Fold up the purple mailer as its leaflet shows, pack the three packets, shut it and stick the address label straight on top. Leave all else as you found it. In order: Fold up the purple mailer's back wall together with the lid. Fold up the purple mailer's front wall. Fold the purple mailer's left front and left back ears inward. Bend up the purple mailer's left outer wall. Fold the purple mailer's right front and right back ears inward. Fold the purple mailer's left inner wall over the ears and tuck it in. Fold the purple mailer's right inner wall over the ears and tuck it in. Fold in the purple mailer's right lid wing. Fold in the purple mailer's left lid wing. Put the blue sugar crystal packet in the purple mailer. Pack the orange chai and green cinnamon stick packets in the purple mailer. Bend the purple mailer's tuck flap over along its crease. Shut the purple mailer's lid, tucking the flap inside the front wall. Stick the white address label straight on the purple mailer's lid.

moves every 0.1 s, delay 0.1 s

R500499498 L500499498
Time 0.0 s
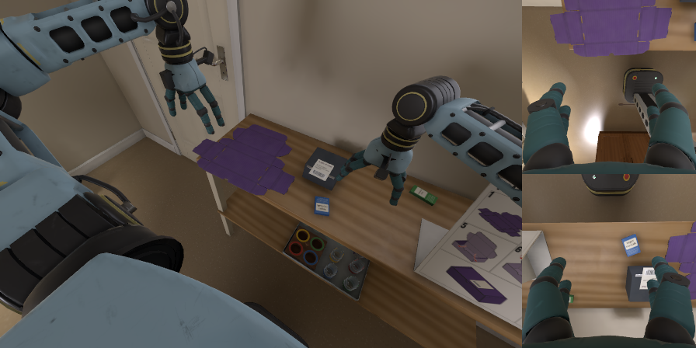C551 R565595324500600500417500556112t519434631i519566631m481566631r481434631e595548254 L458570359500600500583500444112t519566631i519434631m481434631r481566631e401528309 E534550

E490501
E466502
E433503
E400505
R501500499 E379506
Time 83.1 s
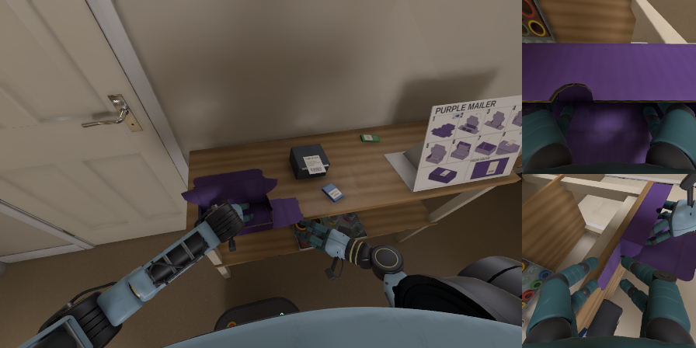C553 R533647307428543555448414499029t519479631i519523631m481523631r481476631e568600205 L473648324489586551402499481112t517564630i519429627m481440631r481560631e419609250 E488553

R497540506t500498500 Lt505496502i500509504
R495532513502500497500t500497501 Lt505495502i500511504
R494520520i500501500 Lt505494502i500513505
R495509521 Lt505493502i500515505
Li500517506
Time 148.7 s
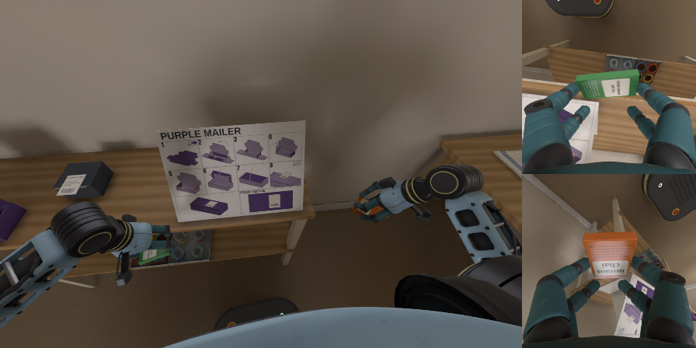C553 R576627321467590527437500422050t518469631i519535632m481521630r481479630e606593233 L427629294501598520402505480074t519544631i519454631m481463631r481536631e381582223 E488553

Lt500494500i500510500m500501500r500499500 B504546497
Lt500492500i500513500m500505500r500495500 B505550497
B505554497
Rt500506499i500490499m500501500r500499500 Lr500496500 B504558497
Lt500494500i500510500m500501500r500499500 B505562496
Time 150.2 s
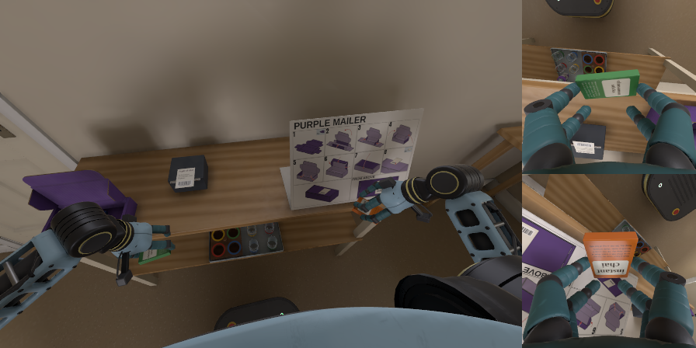C553 R576627321467590527437500422050t519469631i519535631m481521630r481479630e609593233 L428629294501598520402505480074t519544631i519454631m481466631r481534631e384582223 E488553

Ri501490499 Lt500495500i500508500m500497500r500503500 B506573496
Ri501490499 Lt500496500i500507500m500495500r500504500 B506571496
Ri501490499m500501500 Li500506500r500504500 B506569496
Lt500497500m500496500r500504500 B506567496
Lt500496500i500507500m500499500r500501500 B505564496
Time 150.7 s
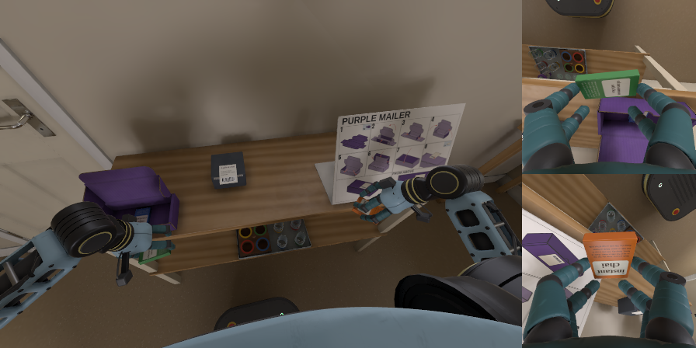C553 R576627321467590527437500422050t518469631i519535631m481522630r481478630e608593233 L428629294501598520402506480074t519544631i519454630m481462631r481537631e384582223 E489553

Ri501489498m500499500r500501500 Lt500494500i500511500m500503500r500497500 B505560496
Ri501489498 Lt500492500i500513500m500506500r500495500 B505557496
Ri501489498 Lr500495500 B504553497
Ri501489499 Li500511501m500503500 B504548497
Lt500494500i500509501m500499500r500501500 B504543498
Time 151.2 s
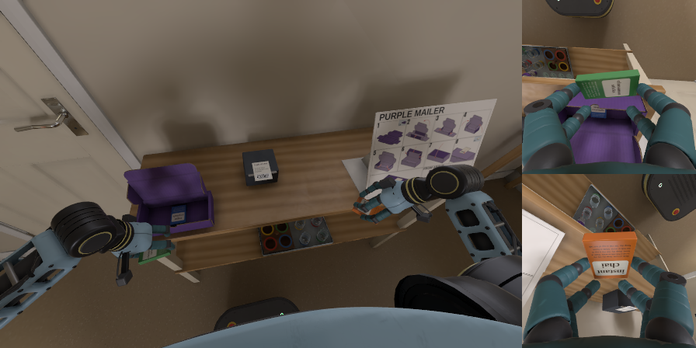C553 R576627321467591527437500422050t518469631i519535631m481521630r481479630e608593233 L428629294501598520402506480074t519544631i519454630m481466631r481534631e383582223 E489553

Lt500495500i500508500m500497500r500503500 B503539498
Lt500496500i500507500m500495500r500504500 B502534498
Lt500497500i500506500r500504500 B502528498
Ri501490499m500501500r500499500 Lm500496500r500504500 B502523499
Ri501490499 Lt500495500i500507500m500499500r500501500 B502517499
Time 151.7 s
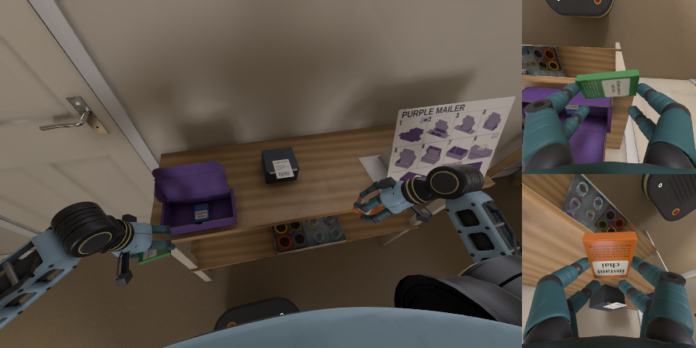C553 R576627321467591527437500422050t518469631i519535631m481521630r481479630e606593233 L428629294502598520402506480074t519544631i519454631m481462631r481537631e382582223 E489553

Ri501490499 Lt500493500i500511500m500504500r500496500 B501511499
Ri501490499 Lt500492500i500513500m500506500r500494500 B501505499
hold
Ri501489498m500499500r500501500 Lt500493500i500510500m500501500r500499500
Ri501489498 Lt500495500i500508500m500498500r500502500
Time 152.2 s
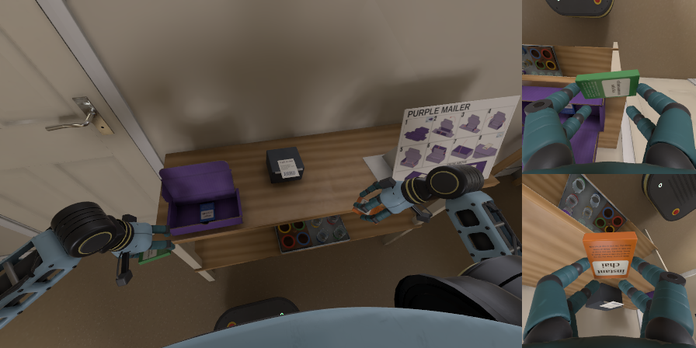C553 R576627321467590527437500422050t518469631i519535631m481522630r481478630e605593232 L428629294501598520402505480074t519544631i519454631m481466631r481533631e380582223 E489553

Ri501489498 Lt500496500i500507500m500496500r500504500
Li500506500m500496500r500504500
Lt500497500m500496500r500504500
hold
Lt500495500i500508500m500500501r500500501
Ri501490499m500501500r500499500 Lt500493500i500511500m500504500r500496500
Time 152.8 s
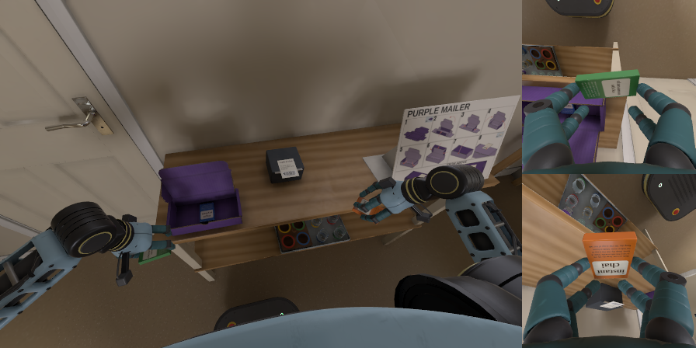C553 R576627321467590527437500422050t518469631i519535631m481521630r481479630e605593232 L428629294501598520402505480075t519544631i519454631m481461631r481538631e380582223 E488553

Lt500492500i500513500m500506500r500494500
hold
Lt500494501i500510501m500501500r500499500
Rm500499500 Lt500495500i500508500m500497500r500503500
Ri501489499r500501500e508490499 Lt500496500i500507500m500496500r500504500
Re519476499 Li500506500m500495500r500505500
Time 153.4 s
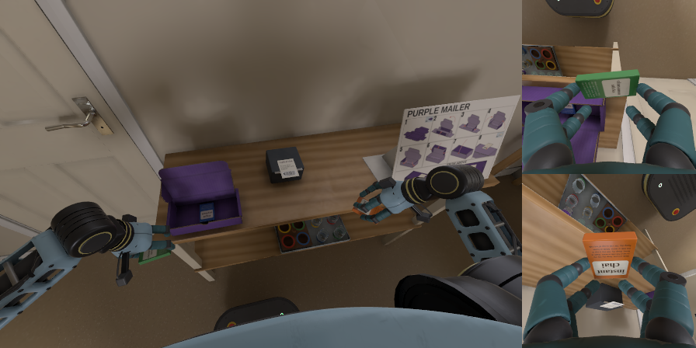C553 R576627321467590527437500422050t518469631i519535631m481522630r481478630e605593232 L428629294501598520402505480074t519544631i519454631m481466631r481534631e380582223 E488553

Re528463500
Re530457502 Li500508500m500499500r500501500
R499499499e528455505 Lt500493500i500512500m500504500r500496500
R482499500500503500500e521465511 Lt500492500i500513500m500506500r500494500
R460498501500506500500i500490499m500501500r500499500e515478520
